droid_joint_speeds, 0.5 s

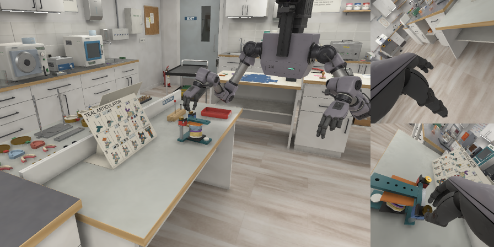R joints 11 21 119 11 -93 19, 500 -372 173, 1 -1 -100, 98 -20 2, 24, tips 15 27 124, 22 66 125, 5 66 125, -11 40 66, -27 37 59. L joints 7 41 129 40 -89 16, 470 360 214, 0 0 -100, -98 18 0, 96, tips 15 10 124, 26 -103 125, 5 -104 125, -11 -40 66, -27 -37 59. Torso joints 733. Base. Camera 1635 516 650, -72 -59 -37, -64 77 0

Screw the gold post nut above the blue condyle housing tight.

[0.20, 0.61, -0.42, 1.79, 0.11, -1.73, 0.76, 0.000, 0.000, 0.000, 0.000, 0.000, 0.000, 0.000, 0.000, 0.000, 0.000, 0.000, 0.000, 0.000, 0.000, 0.000, 0.00, 0.01, 0.00, 0.00, 0.00, 0.00, 0.00, 0.000, 0.000, 0.000, 0.000, 0.000, 0.000, 0.000, 0.000, 0.000, 0.000, 0.000, 0.000, 0.000, 0.000, 0.000, 0.000, 0.000, 0.000, 0.000]
